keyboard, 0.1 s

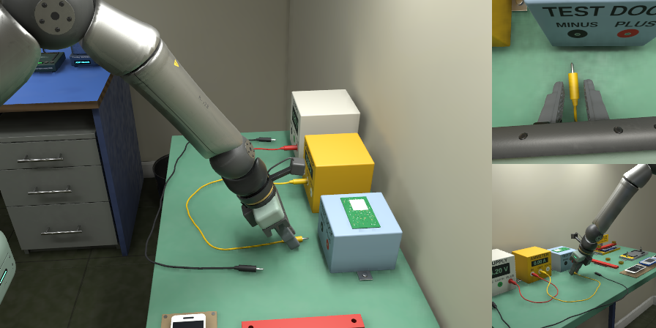R 78 609 697, 48 87 7, 15 0 -99, 24. Base. Camera 624, -1 53 85, 100 1 0

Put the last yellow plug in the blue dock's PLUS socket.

> x24
